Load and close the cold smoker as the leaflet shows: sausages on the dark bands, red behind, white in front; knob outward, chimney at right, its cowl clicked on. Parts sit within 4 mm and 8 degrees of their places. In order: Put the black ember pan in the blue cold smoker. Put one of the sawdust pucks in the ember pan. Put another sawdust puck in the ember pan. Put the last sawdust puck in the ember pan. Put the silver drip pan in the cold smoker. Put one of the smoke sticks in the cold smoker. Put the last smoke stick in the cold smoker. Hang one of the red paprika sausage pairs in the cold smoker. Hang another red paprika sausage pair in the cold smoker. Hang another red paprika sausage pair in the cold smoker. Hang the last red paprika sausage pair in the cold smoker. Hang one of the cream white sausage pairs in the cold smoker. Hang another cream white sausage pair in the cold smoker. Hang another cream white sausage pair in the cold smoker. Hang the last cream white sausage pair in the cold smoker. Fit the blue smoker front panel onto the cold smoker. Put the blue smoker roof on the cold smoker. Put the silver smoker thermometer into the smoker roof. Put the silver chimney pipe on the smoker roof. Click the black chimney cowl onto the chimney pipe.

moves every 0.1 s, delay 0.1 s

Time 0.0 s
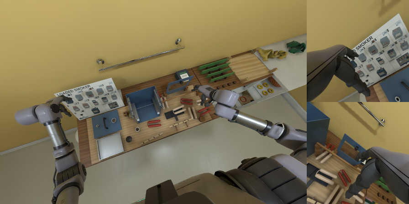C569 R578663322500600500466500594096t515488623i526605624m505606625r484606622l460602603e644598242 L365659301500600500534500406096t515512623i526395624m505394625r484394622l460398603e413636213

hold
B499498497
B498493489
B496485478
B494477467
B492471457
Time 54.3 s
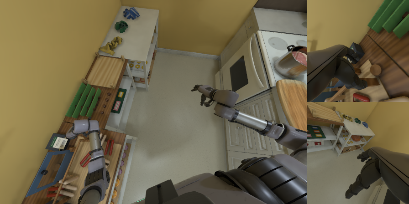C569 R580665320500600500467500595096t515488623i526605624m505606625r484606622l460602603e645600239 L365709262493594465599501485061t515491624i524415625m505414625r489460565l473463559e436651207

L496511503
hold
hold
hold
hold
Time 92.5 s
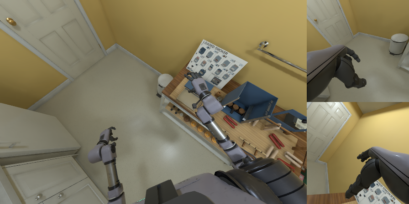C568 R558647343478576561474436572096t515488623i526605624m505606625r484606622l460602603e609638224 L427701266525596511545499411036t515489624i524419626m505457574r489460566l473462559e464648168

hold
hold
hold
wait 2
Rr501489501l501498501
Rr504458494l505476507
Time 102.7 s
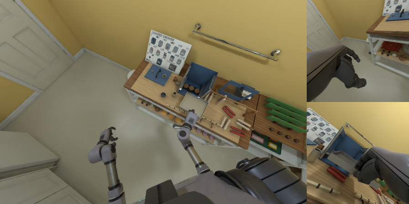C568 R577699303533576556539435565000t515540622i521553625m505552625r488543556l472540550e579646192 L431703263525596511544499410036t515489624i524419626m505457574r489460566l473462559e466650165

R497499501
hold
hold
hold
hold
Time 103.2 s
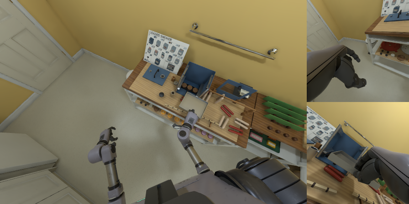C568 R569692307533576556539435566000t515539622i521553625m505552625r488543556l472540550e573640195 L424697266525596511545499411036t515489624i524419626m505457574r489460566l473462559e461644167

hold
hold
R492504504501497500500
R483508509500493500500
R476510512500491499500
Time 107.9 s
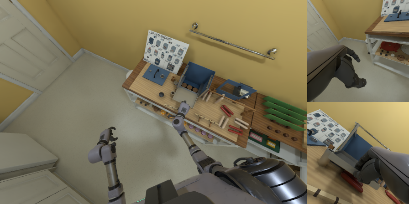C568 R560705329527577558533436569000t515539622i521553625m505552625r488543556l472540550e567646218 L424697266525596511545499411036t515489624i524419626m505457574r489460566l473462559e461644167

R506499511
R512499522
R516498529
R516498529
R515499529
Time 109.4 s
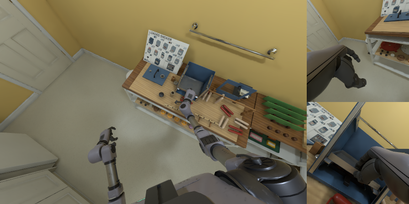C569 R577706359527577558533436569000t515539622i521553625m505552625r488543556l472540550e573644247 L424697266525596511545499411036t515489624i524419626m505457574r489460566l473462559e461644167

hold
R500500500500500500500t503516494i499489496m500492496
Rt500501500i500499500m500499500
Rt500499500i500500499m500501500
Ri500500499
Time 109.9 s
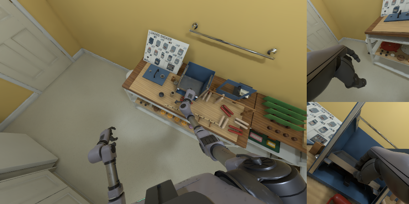C568 R577706359527577558533436570001t515538623i521555626m505554626r488543556l472540550e573644247 L424697266525596511545499411036t515489624i524419626m505457574r489460566l473462559e461644167

Rt500500499i500500499m500500499
Rt500499500m500500499
Rt500495500i500504500m500505499r500500501
Rt500490501i501509500m500511499r500498505l500499504
Rt500490502i501509500m500510500r500497506
Rt500496501i500504500m500505500r500498506l500499504
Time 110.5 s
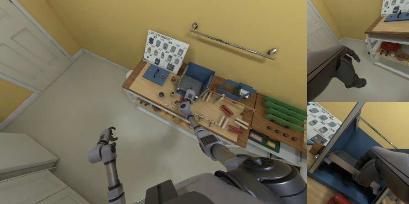C568 R577706359527577558533436569020t515529623i522564625m505564625r489541560l473539554e573644247 L424697266525596511545499411036t515489624i524419626m505457574r489460566l473462559e461644167

R500496499t500501501m500500501r500500505l500499505
R500488499r500500504
R499483497l500499503
R497481495
R492483486l500500501
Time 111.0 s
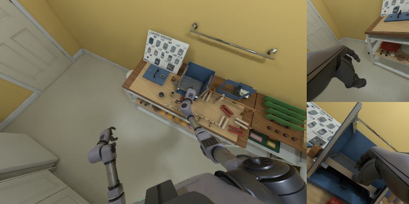C568 R576699358527577558533436570019t516529624i522564625m505564625r489540566l473537559e575645242 L424697266525596511545499411036t515489624i524419626m505457574r489460566l473462559e461644167

R485484474
R486487463500500501500t499498500i500502500m500502500
R493490456499500501500
R505494457495501502500i500502500m500502500
R519499463491501504500t500499500
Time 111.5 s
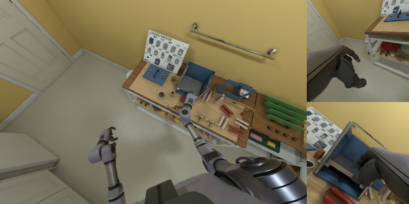C568 R571693341526578556534438571023t515528624i522566625m505566626r489540566l473538559e575646226 L424697266525596511545499411036t515489624i524419626m505457574r489460566l473462559e461644167

R529503468488501506500
R536505469487501506500
R540506466486502506500
R542507464486502506500
R542507464486502507500
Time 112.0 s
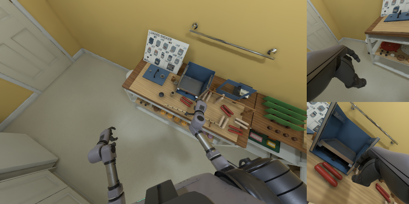C568 R591696320516593534542463583024t515527624i522566625m505566626r489540566l473538559e594638208 L424697266525596511545499411036t515489624i524419626m505457574r489460566l473462559e460644167

R543507463485502507500
R543507464485501507500
R540506467486501506500
R533505473489502505500
R523504481492501503500
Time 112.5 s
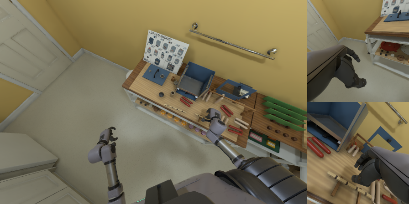C569 R611700301504599510547489588024t515527624i522566625m505566626r489540566l473538559e620618205 L424697266525596511545499411036t515489624i524419626m505457574r489460566l473462559e460644167

R513503488495501502500
R505501495
R501500499
hold
hold
hold
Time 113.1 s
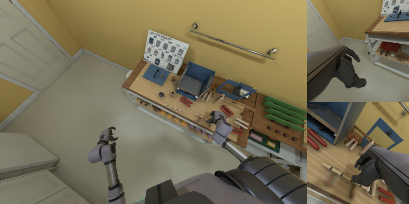C568 R615701298503600505548494588024t515527624i522566625m505566626r489540566l473538559e624614206 L424697266525596511545499411036t515489624i524419626m505457574r489460566l473462559e461644167

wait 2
R500513500500499500500
R500526501
R499533501500499500500
R500532501
R501529501501499500500
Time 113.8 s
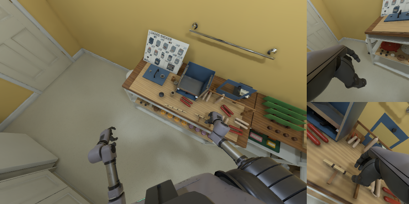C569 R615711299503600505547494588024t515527624i522566625m505566626r489540566l473538559e614624206 L424697266525596511545499411036t515489624i524419626m505457574r489460566l473462559e461644167

R501523500
R501514500500499500500
hold
hold
hold
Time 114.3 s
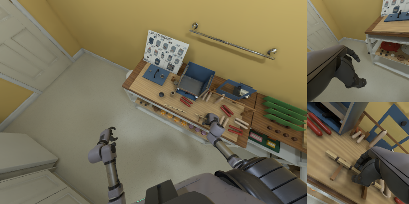C568 R615720299503600506545494589024t515527624i522566625m505566626r489540566l473538559e610628207 L424697266525596511545499411036t515489624i524419626m505457574r489460566l473462559e461644167

Rt500502500i500499500m500498500
Rt500505500i500496500m500494500
Rt500505500
Rt500504500i500496500m500494500
Rt500504500i500496500m500494500
Rt500504500i500496500m500494500
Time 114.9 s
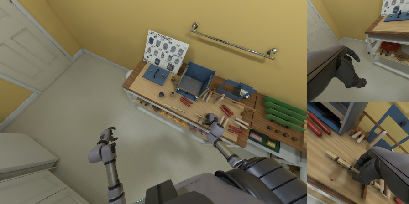C568 R615720299503600506545494589012t515533624i522562625m505559626r489540566l473538559e610628207 L424697266525596511545499411036t515489624i524419626m505457574r489460566l473462559e461644167

Rt500504500i500495500m500494499
Rt500499500i500495500m500499499
Ri500495500
Rt500502499i500498500m500498499
Rt501510498i500498499m500495499l500500499
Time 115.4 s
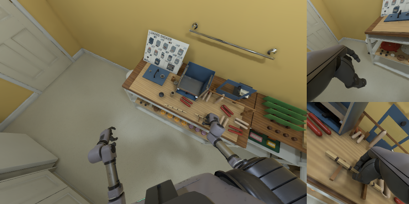C568 R615720299503600506545494589008t515533625i521556626m505556625r489540566l473538559e610628207 L424697266525596511545499411036t515489624i524419626m505457574r489460566l473462559e461644167

Rt502517495i500496498m500493497r500500497l500500497
Rt502520493i499493496m500491495
Ri499491496r500500497l500500498
R500499500t501517494r500500497l500500498
R500493500m500491496l500500498
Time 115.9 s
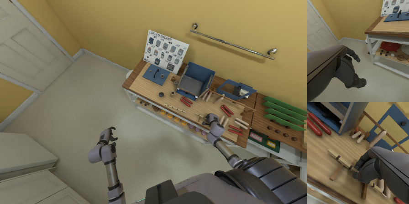C568 R615720299503600506545494589004t515536624i521556625m505555625r489540562l473538556e610628207 L424697266525596511545499411036t515489624i524419626m505457574r489460566l473462559e461644167

R500485500r500500497l500500498
R499476501
R498468503m500490495r500501497l500501498
R494462508
R489459513
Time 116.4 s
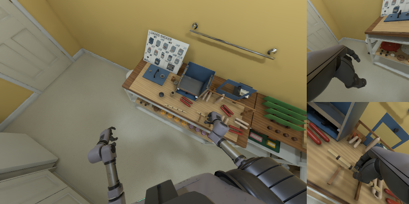C569 R614705300503600506545494589004t515536624i521556625m505555625r488541557l473539553e619619206 L424697266525596511545499411036t515489624i524419626m505457574r489460566l473462559e461644167

R482455521r500501499l500501498
R478454528500501499500
R474452532
R473452532r500501499l500501499
R474452532
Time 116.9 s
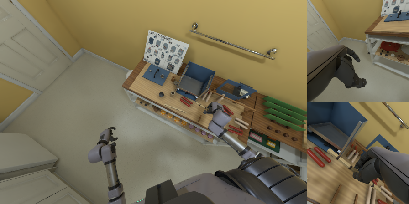C568 R603683313503600506546493588004t515536624i521556625m505555625r488542556l472540551e625616214 L424697266525596511545499411036t515489624i524419626m505457574r489460566l473462559e461644167

R476454532
R477457536
R479461542
R482466549500501500500
R486473553
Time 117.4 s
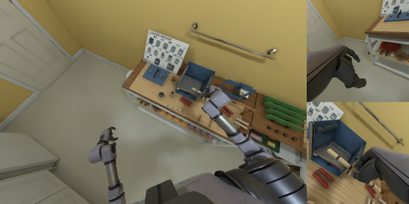C569 R591658336503600506547494588004t515536624i521556625m505555625r488543556l472540550e613628238 L424697266525596511545499411036t515489624i524419626m505457574r489460566l473462559e461644167

R491482557
R496490560
R501498562
R504504561
R506508557
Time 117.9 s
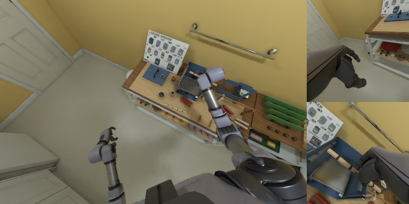C568 R589654367503600505547495588004t515536624i521556625m505555625r488543556l472540550e590632266 L424697266525596511545499411036t515489624i524419626m505457574r489460566l473462559e461644167

R506509550501501500500
R505508538
R504505524
R503504511
hold
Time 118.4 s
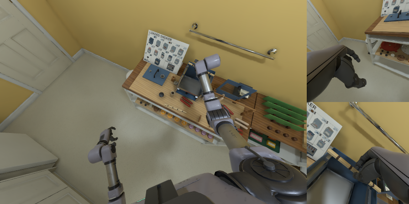C568 R591656385502600505547495588004t515536624i521556625m505555625r488543556l472540550e580626281 L424697266525596511545499411036t515489624i524419626m505457574r489460566l473462559e461644167

hold
hold
hold
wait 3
R500502500499498500500
R500503499497496500500
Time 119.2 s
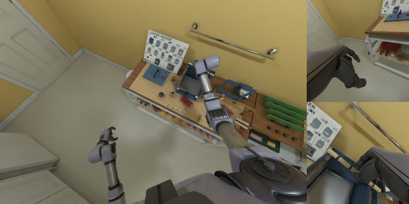C568 R591657385503600505547494588004t515536624i521556625m505555625r488543556l472540550e580626280 L424697266525596511545499411036t515489624i524419626m505457574r489460566l473462559e461644167

R500504499496495500500
R500505499496495500500
R500510500498496500500
R500515500499498500500
R500517499m500489494
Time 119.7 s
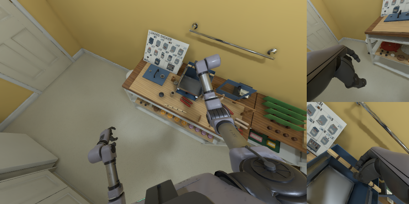C568 R591661385503600500540499592004t515536624i521556625m505555625r488543556l472540550e580626281 L424697266525596511545499411036t515489624i524419626m505457574r489460566l473462559e461644167

R500516500
R500511502
R501507503
R502503504
R502502503
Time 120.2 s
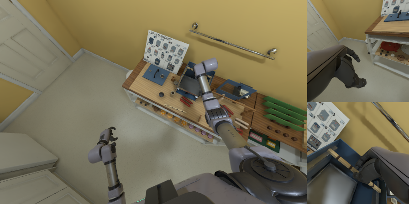C569 R591667385502600500540499592004t515536624i521556625m505555625r488543556l472540550e579626281 L424697266525596511545499411036t515489624i524419626m505457574r489460566l473462559e461644167

R501504501
R500504499
R500503498
hold
hold
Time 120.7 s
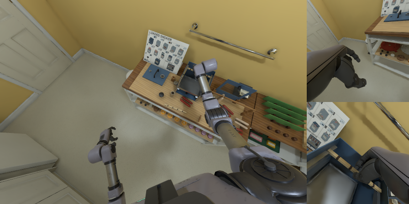C568 R591668385503600500540499592004t515535624i521556625m505554625r488543556l472540550e579626281 L424697266525596511545499411036t515489624i524419626m505457574r489460566l473462559e461644167

hold
Rt501513496i500494498m500492496
Rt500504499i500498500m500497499
Rt500499500i500501500m500501500
hold
Ri500501500m500501500
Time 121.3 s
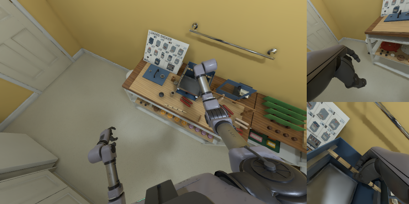C568 R591669385503600500540499592007t515534625i521557625m505555625r488543556l472540550e579626281 L424697266525596511545499411036t515489624i524419626m505457574r489460566l473462559e461644167

Rt500499500i500501500m500501500
Rt500497500i500503500m500504500
Rt500493500i501507500m500510500r500499503l500499503
Rt500496499m500512499r500498506l501498505
Rm500513499r500497507l501498506
R501501502m500512500r500499506l500499505
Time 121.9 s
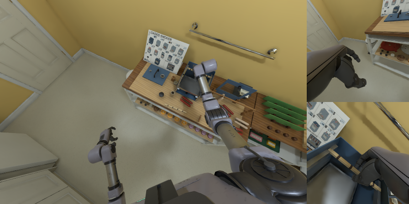C569 R591668385503600501540498592018t515528624i522564625m505559623r489541560l473539554e579627280 L424697265525596511545499411036t515489624i524419626m505457574r489460566l473462559e461644167

Rm500513502r500500504l500499504
R501498503t500500501
R501488503m500511503
R501475503r500500501
R501467500
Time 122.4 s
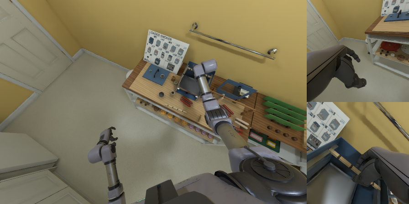C569 R591666385503600501540498592023t515528625i522565625m505568625r489540565l473537559e580626281 L424697266525596511545499411036t515489624i524419626m505457574r489460566l473462559e461644167

R496466493t500499500i500502500m500505501
R487475480m500496500
R479489468i500501500m500493500
R474511461500500500500m500493499
R473529461501499500500
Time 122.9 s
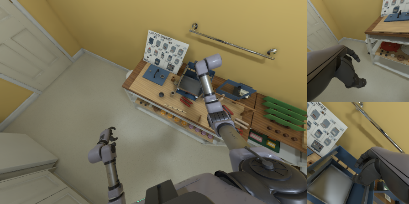C568 R585654375503600501540498592025t515528625i522567625m505568626r489540566l473537559e582632272 L424697266525596511545499411036t515489624i524419626m505457574r489460566l473462559e461644167

R471539459
R472539460
R473538462501500501500
R472539461
R473538461
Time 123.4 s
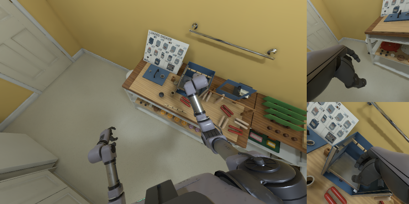C568 R570674354503600503539496592024t515527625i522566625m505566625r489540566l473537559e573644249 L424697266525596511545499411036t515489624i524419626m505457574r489460566l473462559e461644167

R473538461501499500500
R472538461
R472539460
R475535464501500500500
R477533466
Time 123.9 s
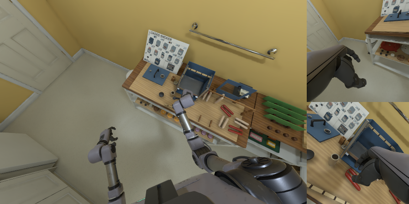C569 R555693334503600504539495592024t515527625i522566625m505566625r489540566l473537559e559647227 L424697266525596511545499411036t515489624i524419626m505457574r489460566l473462559e461644167

R481526474
R488517484501499501500
R495508493
R499502497500500500500
hold
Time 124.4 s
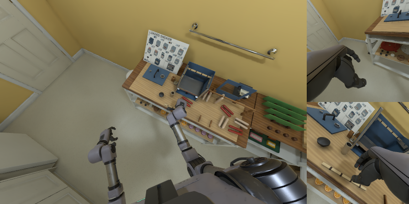C568 R548703324503600506538494592024t515527625i522566625m505566625r489540566l473537559e554647219 L424697266525596511545499411036t515489624i524419626m505457574r489460566l473462559e461644167

hold
R500500500
hold
hold
R500513501
R500526501
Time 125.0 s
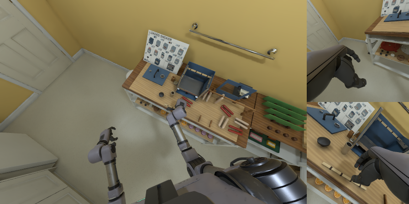C568 R548705324503600506538494592024t515527625i522566625m505566625r489540566l473537559e554647219 L424697266525596511545499411036t515489624i524419626m505457574r489460566l473462559e461644167

R500533501
R500533501
R501529501
R501523501
R500514500
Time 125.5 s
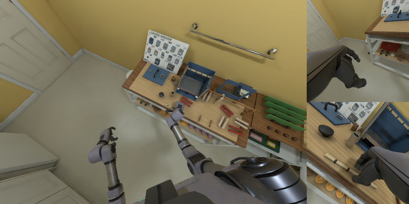C568 R548721324503600505538494592024t515527625i522566625m505566625r489540566l473537559e555647224 L424697266525596511545499411036t515489624i524419626m505457574r489460566l473462559e461644167

hold
hold
Rt502501500
Rt502502500i500499500m500499500
Rt501505500i500495500m500495500
Rt501505500
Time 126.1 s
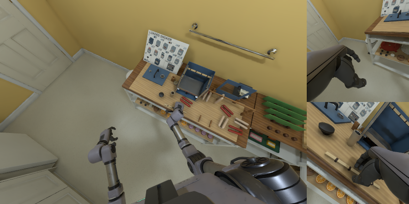C568 R548721325502600505538494592022t514527625i522565625m505565625r489540566l473537559e555647225 L424697266525596511545499411036t515489624i524419626m505457574r489460566l473462559e461644167

Rt501506500i500495500m500495500
Rt501507500i500495500m500495500
Ri500495500m500495500
Rt502509499i500495500m500495500
R501504500t502510499i500495500m500495500
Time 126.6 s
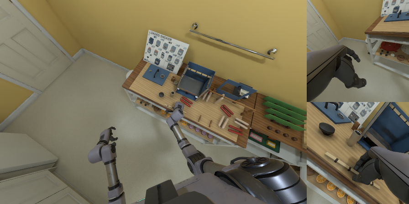C568 R548721325502600505538494592013t513529626i521557625m505557625r489540566l473537559e555647225 L424697266525596511545499411036t515489624i524419626m505457574r489460566l473462559e461644167

Rt502511499i499495500m500495500
Rt502510499i500495500m500495500
Rt502511497i500497499m500498499
Rt503518494i500495497m500496497r500500497l500500498
Rt503523491i499493496m500493495
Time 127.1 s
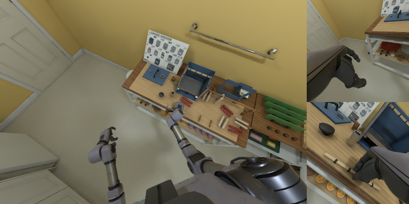C568 R548721325502600505538494592006t514532626i521553626m505553626r489540566l473537559e555647225 L424697266525596511545499411036t515489624i524419626m505457574r489460566l473462559e461644167

Rt503522492r500500497l500500497
R501502500t503522493i499490497m500491496r500500497
R501497500l500500498
R501489500i499490496r500500497l500500498
R500478501
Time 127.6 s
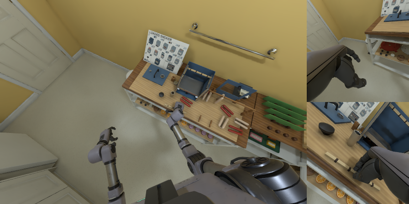C568 R548720325503600505538494592004t514534625i521554626m505554626r489540561l473537555e555647225 L424697266525596511545499411036t515489624i524419626m505457574r489460566l473462559e461644167

R501471501r500501497l500501498
R503465503
R506460507
R510454513500501500500r500501498l500501498
R515451518500502500500
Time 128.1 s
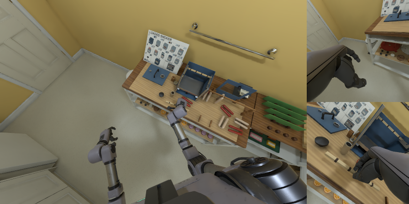C569 R551700328502600506539494592004t514534625i521554626m505554626r488542557l473538552e556647222 L424697266525596511545499411036t515489624i524419626m505457574r489460566l473462559e461644167

R517449521500502500500
R518448522500502500500
R518448522500502500500r500501500l500501499
R519450523499502499500
R521453526499502499500
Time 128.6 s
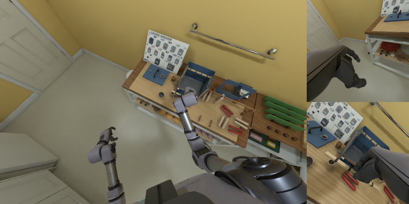C568 R560672339503600506542494590004t514534625i521554626m505554626r488543556l472540551e565647237 L424697266525596511545499411036t515489624i524419626m505457574r489460566l473462559e461644167

R523456530500502500500
R527463536500503500500
R530473540500503500500
R530485541500502500500
R528494538500502499500
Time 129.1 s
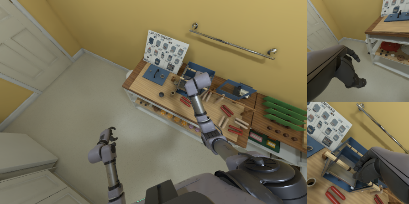C568 R575656358502600505546494589004t514534625i521554626m505554626r488543556l472540550e579639259 L424697266525596511545499411036t515489624i524419626m505457574r489460566l473462559e461644167

R521501529
R514504520501501500500
R506504509
R502502503
hold
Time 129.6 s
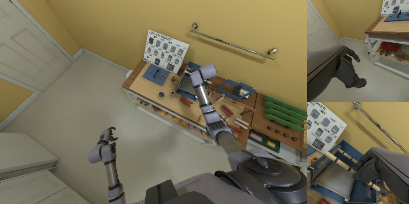C568 R582656368503600505547494588004t514534625i521554626m505554626r488543556l472540550e582635266 L424697266525596511545499411036t515489624i524419626m505457574r489460566l473462559e461644167

hold
hold
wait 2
R500501500497499500500
R499504500495499501500
R499509501496499501500
